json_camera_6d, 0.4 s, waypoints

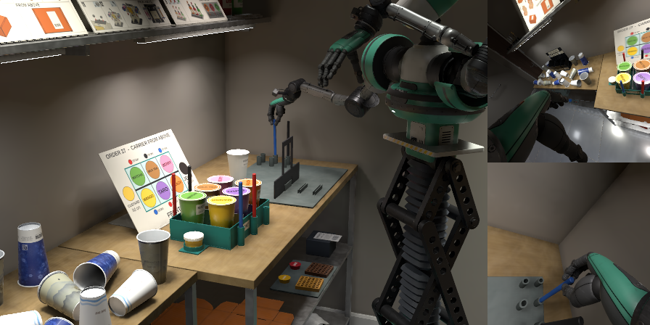R 141 -177 2781, -7 93 35, -57 -33 75, 4, tips 16 41 122, 24 60 124, 6 60 125, -10 40 65, -22 39 58. L 258 -217 1651, 1 97 26, 94 -10 34, 96, tips 15 12 123, 21 -106 124, 4 -106 125, -13 -107 122, -28 -104 102. Base. Camera 754, -1 -97 -26
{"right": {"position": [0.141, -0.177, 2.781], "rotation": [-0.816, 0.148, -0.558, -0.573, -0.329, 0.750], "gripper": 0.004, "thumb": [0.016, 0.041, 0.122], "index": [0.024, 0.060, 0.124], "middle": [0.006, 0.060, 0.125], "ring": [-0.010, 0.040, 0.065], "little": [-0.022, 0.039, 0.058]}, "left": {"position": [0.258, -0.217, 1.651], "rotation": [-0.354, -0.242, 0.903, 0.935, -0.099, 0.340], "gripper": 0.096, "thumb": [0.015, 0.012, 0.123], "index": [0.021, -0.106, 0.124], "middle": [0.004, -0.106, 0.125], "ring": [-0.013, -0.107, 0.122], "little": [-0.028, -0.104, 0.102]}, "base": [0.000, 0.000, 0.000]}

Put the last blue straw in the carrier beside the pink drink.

{"right": {"position": [0.140, -0.219, 2.769], "rotation": [-0.816, 0.148, -0.558, -0.573, -0.329, 0.751], "gripper": 0.000, "thumb": [0.016, 0.045, 0.121], "index": [0.024, 0.059, 0.124], "middle": [0.006, 0.057, 0.124], "ring": [-0.010, 0.040, 0.066], "little": [-0.021, 0.039, 0.059]}, "left": {"position": [0.258, -0.217, 1.650], "rotation": [-0.354, -0.243, 0.903, 0.935, -0.099, 0.340], "gripper": 0.096, "thumb": [0.015, 0.012, 0.123], "index": [0.021, -0.106, 0.124], "middle": [0.004, -0.106, 0.125], "ring": [-0.013, -0.107, 0.122], "little": [-0.028, -0.104, 0.102]}, "base": [0.000, 0.000, 0.000]}
